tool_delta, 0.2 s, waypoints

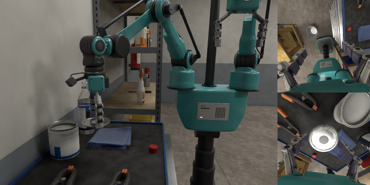R -148 242 667, 0 100 1, -37 0 93, 102. L 322 -12 663, 0 100 0, -100 0 9, 116. Camera 390, 0 21 98, 100 -1 0

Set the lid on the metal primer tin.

R559543480500501493490 L500500500500500500500
